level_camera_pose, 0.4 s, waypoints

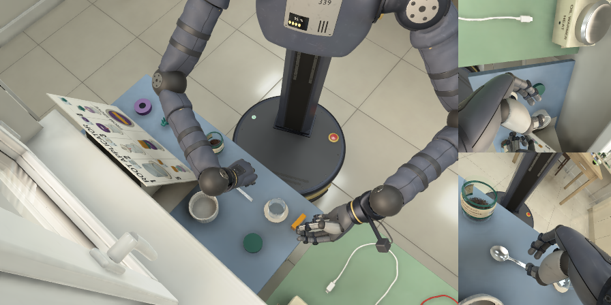R -32 1081 396, -5 100 -7, 69 8 72, 14, tips 16 34 123, 23 64 125, 6 63 125, -10 40 65, -21 39 59. L 137 988 220, -99 10 -3, -11 -97 22, 24, tips 15 -27 125, 24 -66 125, 6 -66 125, -10 -40 66, -22 -39 60. Base. Camera 1144, -5 91 41, 100 5 0
R492770349495600493569508572014t500500500i500500500m500500500r500500500l500500500 L534747305401510497489403522024t500500500i500500500m500500500r500500500l500500500 B500500500

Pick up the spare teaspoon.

R492775349493599492565511575024t500493502i500502501m500503501r500500501l500500501 Li499499500r500500499l501500499
